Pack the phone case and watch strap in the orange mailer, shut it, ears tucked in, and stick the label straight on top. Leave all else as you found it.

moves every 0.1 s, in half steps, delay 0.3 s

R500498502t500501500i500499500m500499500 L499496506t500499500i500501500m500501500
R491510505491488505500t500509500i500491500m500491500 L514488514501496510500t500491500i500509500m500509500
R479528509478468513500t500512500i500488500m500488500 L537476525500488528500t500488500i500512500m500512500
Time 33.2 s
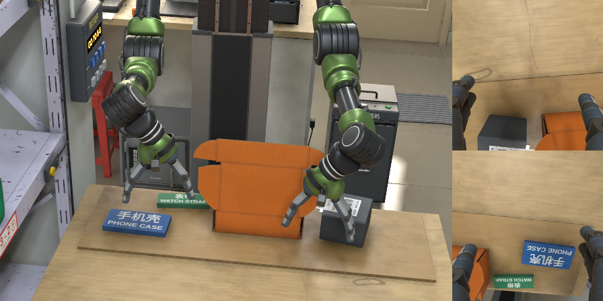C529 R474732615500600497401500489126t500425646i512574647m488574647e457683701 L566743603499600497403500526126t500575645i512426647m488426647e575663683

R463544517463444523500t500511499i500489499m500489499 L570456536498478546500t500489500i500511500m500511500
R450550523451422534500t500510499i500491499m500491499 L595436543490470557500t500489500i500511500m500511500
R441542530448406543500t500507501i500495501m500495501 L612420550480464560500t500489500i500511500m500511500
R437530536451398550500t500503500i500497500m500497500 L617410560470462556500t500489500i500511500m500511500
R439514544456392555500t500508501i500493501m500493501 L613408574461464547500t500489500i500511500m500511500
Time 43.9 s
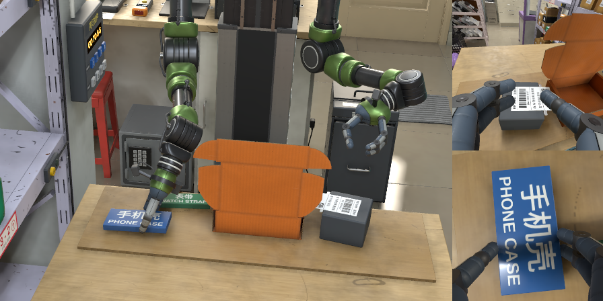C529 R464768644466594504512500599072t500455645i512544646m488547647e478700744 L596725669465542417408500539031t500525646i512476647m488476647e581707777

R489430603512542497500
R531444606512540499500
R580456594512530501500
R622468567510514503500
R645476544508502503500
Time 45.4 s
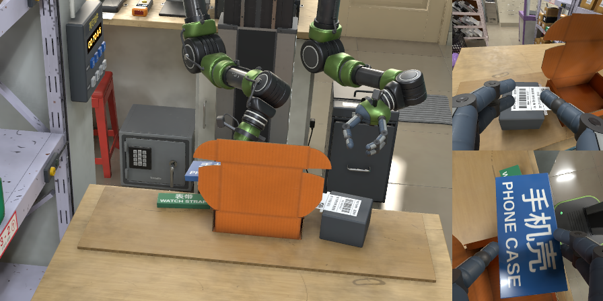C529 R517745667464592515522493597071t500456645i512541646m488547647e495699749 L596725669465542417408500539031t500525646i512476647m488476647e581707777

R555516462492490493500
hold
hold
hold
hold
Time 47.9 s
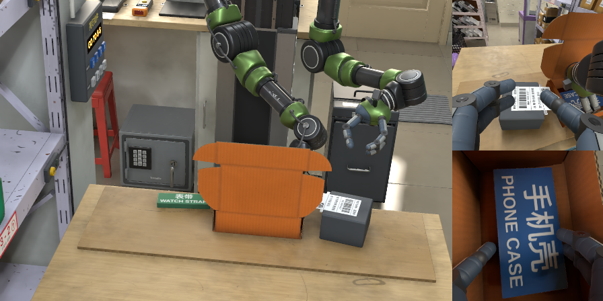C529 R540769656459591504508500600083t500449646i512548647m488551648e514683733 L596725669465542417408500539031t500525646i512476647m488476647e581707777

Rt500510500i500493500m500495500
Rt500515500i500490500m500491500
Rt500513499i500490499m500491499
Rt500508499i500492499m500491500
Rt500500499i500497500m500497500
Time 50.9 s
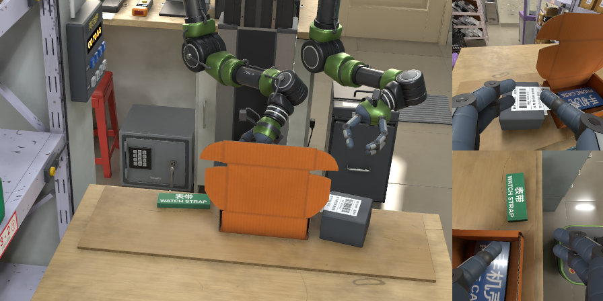C529 R520746679445584499498500600065t500458645i512541647m488540647e492703762 L597725669465542417408500539031t500525646i512476647m488476647e581707777

R373532477499502458500
R393534475500502470500
R429526481
R461516489
hold
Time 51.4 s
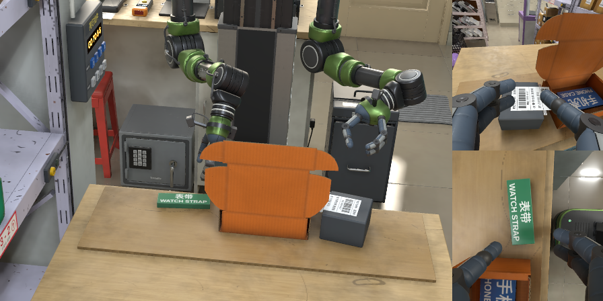C529 R496750675476597499496500600065t500458645i512541647m488540647e478707773 L596724669465542417408500539031t500525646i512476647m488476647e581707777

hold
hold
R498498502
R498508502t500501500i500499500m500499500
R496534502
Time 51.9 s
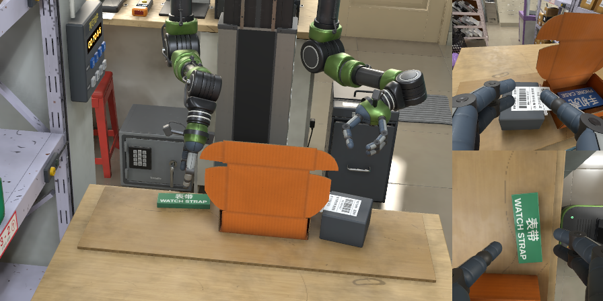C529 R487753673483598499497500600065t500458645i512541647m488540647e476707774 L596725669465542417408500539031t500525646i512476647m488476647e581707777

R494562502
R492574501
R492574501
R492568501
R494560504
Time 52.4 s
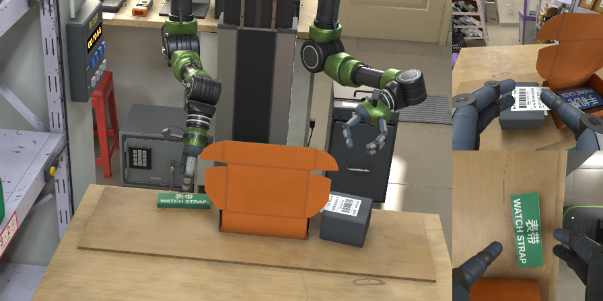C529 R487758673482598499497500600064t500459645i512540647m488540647e476707775 L596725669465542417408500539031t500525646i512476647m488476647e581707777

R496540504
hold
hold
Rt500506500i500494500m500494500
Rt500512500i500488500m500488500
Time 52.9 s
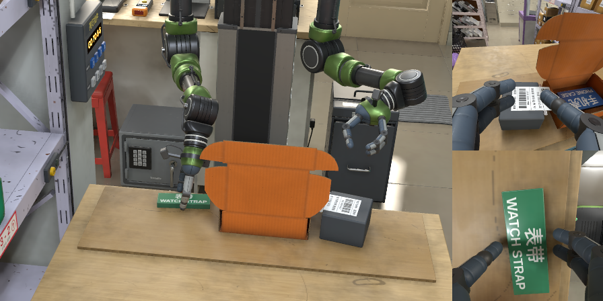C529 R485771673482598500497500600064t500459645i512540647m488540647e476707775 L596725669465542417408500539031t500525646i512476647m488476647e581707777

Rt500512500i500488500m500488500
Rt500511500i500488500m500488500
Rt500501500i500498499m500496500
Rt500505498i500494498
Rt500511497i500490497m500495499
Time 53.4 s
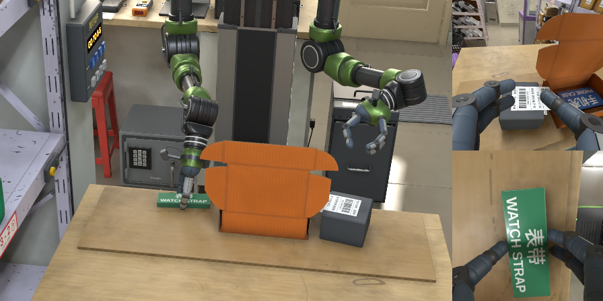C529 R485771673482598500497500600048t500468646i512532647m488535647e476707774 L596725669465542417408500539031t500525646i512476647m488476647e581707777

Rt500514496i500487497m500492498
hold
Ri500486497m500490499
hold
hold
R500490500
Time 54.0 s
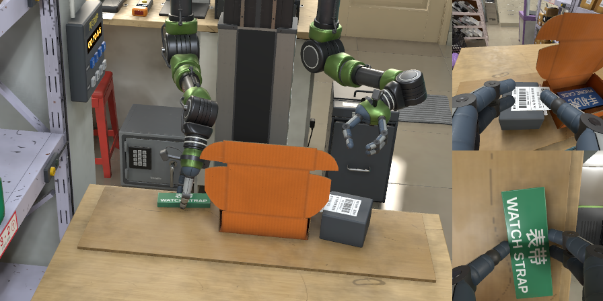C529 R485771673482598500497500600045t500471645i512532647m488533646e476707774 L596725669465542417408500539031t500525646i512476647m488476647e581707777

R502476500
R504452500
R504428502500502500500
R500404502500514500500
R500390498500528500500
R535398486500536500500
R580420473498538500500
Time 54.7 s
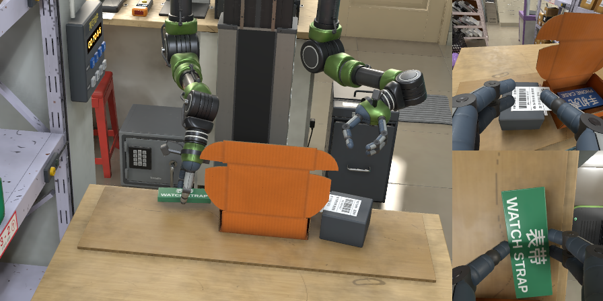C529 R486766672482598499497500600044t500471645i512532647m488532647e476707775 L596725669465542417408500539031t500525646i512476647m488476647e581707777

R620446468
R643468468498512500500
R654482475500498500500
R658492479500490500500
R656500479500486500500
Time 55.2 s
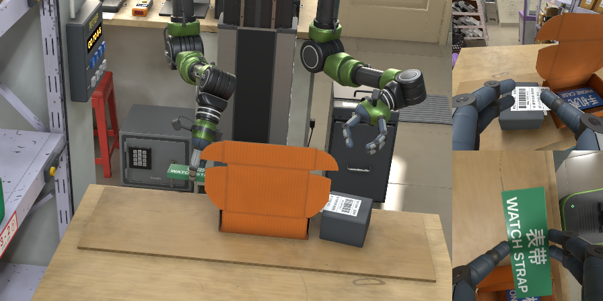C529 R495748669483598502517501598044t500471645i512532647m488532647e480706766 L596725669465542417408500539031t500525646i512476647m488476647e581707777

R650508476500484500500
R626514471502488498500
R599518467502492498500
R560514474
R531508486
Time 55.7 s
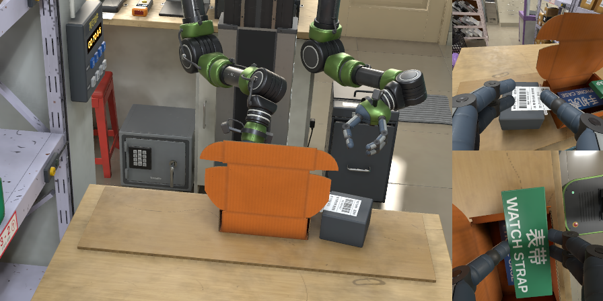C529 R526747664482598501513501599044t500471645i512532647m488532647e493701753 L596725669465542417408500539031t500525646i512476647m488476647e581707777

R508502497498498498500
hold
hold
hold
R486512497
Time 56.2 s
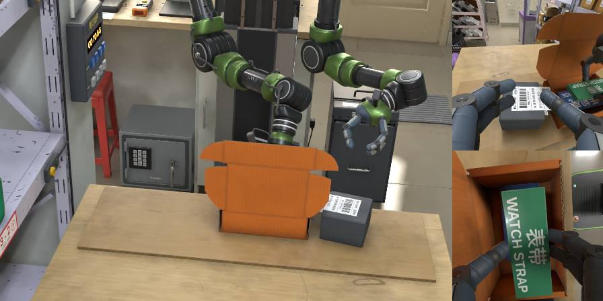C529 R540749659482598502509500600044t500471645i512532647m488532647e500696746 L597725669465542417408500539031t500525646i512476647m488476647e580707777

R474528492
R472548492
R480560497
R490564499
R496562502
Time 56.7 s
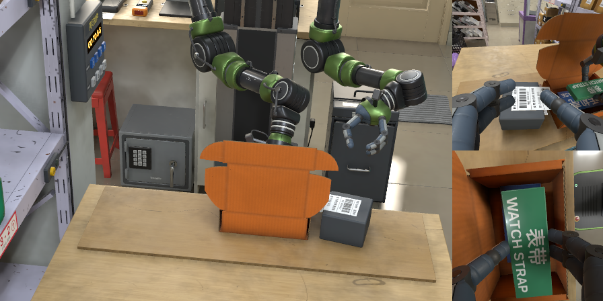C529 R538751658482598501509500600044t500471645i512532647m488532647e499696746 L597725669465542417408500539031t500525646i512476647m488476647e581707777

R498554502
R498544502t500509498i500489498m500493499
R498528502t500503500i500496500m500498500
Rt500499500i500501500m500501500
Rt500498500i500502500m500502500
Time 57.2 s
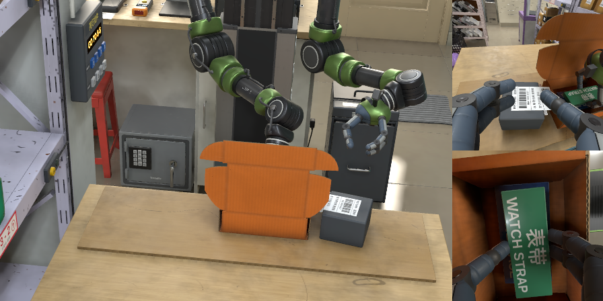C529 R536763657482598502509500600044t500471645i512532647m488532647e499696745 L596725669465542417408500539031t500525646i512476647m488476647e581707777

Rt500497500i500503500m500504500
Rt500497500i500504500m500505501
Rt500493500i500504500m500507501
Rt500495500m500508501
Rm500509500
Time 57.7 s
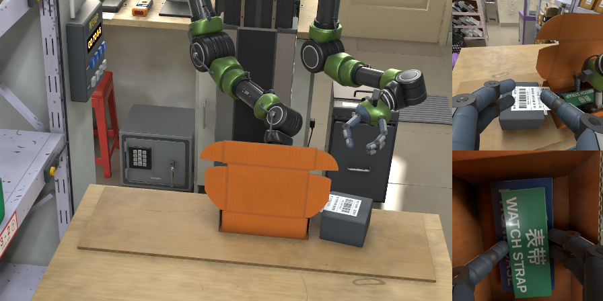C529 R536767657483598501509500600049t500467645i512534647m488533646e499696745 L596725669465542417408500539031t500525646i512476647m488476647e581707777

Rm500510500
Rm500509501
Rm500501500
Rt500499500m500496500
Rm500494500
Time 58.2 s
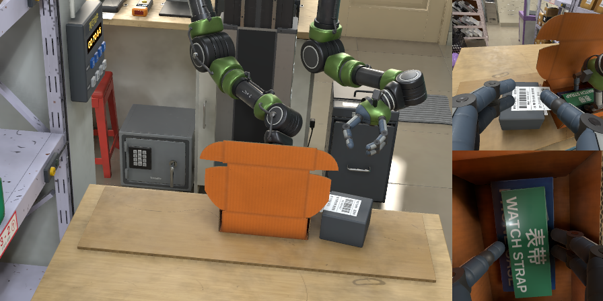C529 R536767657483598502509500600060t500462645i512538647m488540646e499696745 L597725669465542417408500539031t500525646i512476647m488476647e581707777

Rm500496500
hold
hold
R496496502500502500500
R492494499500504500500t500496500i500504499m500504500
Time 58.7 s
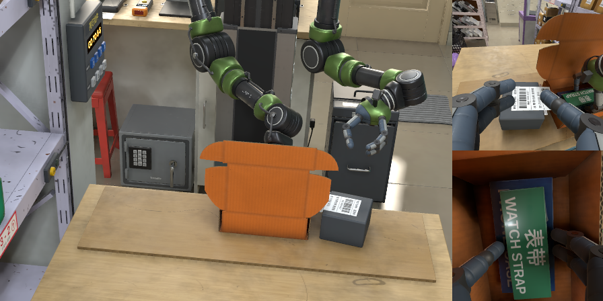C529 R536767657483598501509500600059t500461645i512538647m488538646e499696745 L597725669465542417408500539031t500525646i512476647m488476647e581707777

R492494499t500487500i500513499m500512500
Rt500485500i500515499m500515500
Ri500512500
hold
Rt500496500i500505500m500504500
Ri500505500m500504500
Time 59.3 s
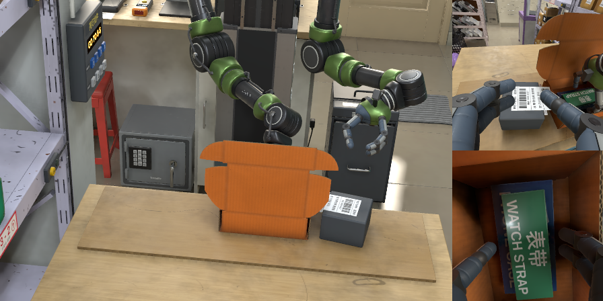C529 R535767657482598502510500599082t500449646i512549646m488549647e499696745 L597725669465542417408500539031t500525646i512476647m488476647e581707777

Rt500497500m500504500
R498500502i500505499m500504499
R498506502
R498514502i500503499m500502499
R498522504t500504500i500498500m500497500
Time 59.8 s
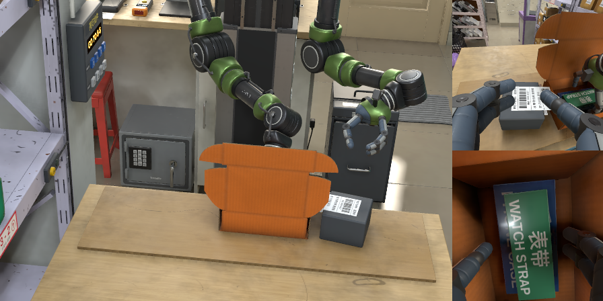C529 R535767657482598502510500599090t500445646i512553647m488553647e499696745 L597725669465542417408500539031t500525646i512476647m488476647e581707777

R498526504t500507500i500495500m500495500
hold
R498510502t500503500i500498500m500499500
Rt500499500i500501500
Rt500503500i500496500m500496500
